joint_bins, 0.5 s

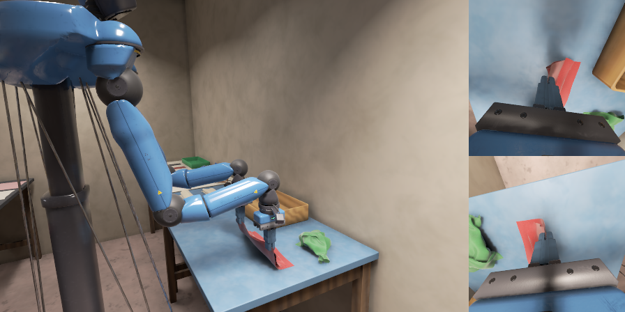R joints 6 10 96 0 -106 -98, 493 -258 86, 0 0 -100, -100 -4 0, 2. L joints -30 19 83 0 -102 -57, 486 -22 86, 0 0 -100, 100 5 0, 2. Torso joints 726. Base. Camera 92 -985 541, 36 92 -17, 93 -37 -4

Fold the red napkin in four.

128 128 127 128 129 128 8 128 129 126 128 129 128 13 131 128 128 128
